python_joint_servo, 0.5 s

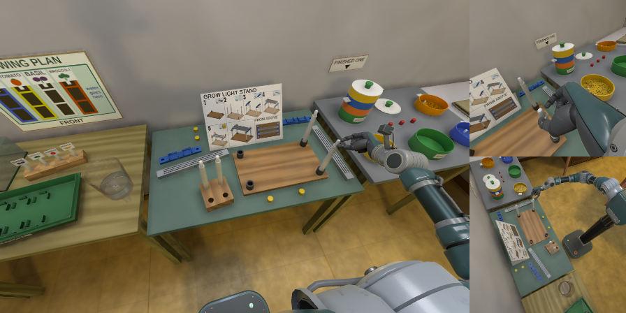R joints -21 54 22 87 71 -29 47, 498 -539 241, 60 46 -66, 60 -80 -2, 12, tips 17 28 124, 16 66 125, 7 44 68, -10 40 59, -22 40 53. Torso joints 843. Base. Head -15 52. Camera 125 -26 797, 59 -16 -79, -26 -97 0
arm.servo_j([-0.368, 0.947, 0.391, 1.516, 1.233, -0.505, 0.816])
arm.gripper.move(0.012)
arm.move_thumb(0.017, 0.028, 0.124)
arm.move_index(0.016, 0.066, 0.125)
arm.move_middle(0.007, 0.044, 0.068)
arm.move_ring(-0.010, 0.040, 0.059)
arm.move_little(-0.022, 0.040, 0.053)
torso.move(0.843)
base.move(0.000, 0.000, 0.000)
head.move(-0.261, 0.908)

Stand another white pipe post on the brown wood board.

arm.servo_j([-0.442, 0.927, 0.533, 1.822, 0.963, -0.698, 1.154])
arm.gripper.move(0.014)
arm.move_thumb(0.015, 0.026, 0.124)
arm.move_index(0.015, 0.068, 0.125)
arm.move_middle(0.006, 0.043, 0.072)
arm.move_ring(-0.010, 0.041, 0.065)
arm.move_little(-0.022, 0.039, 0.059)
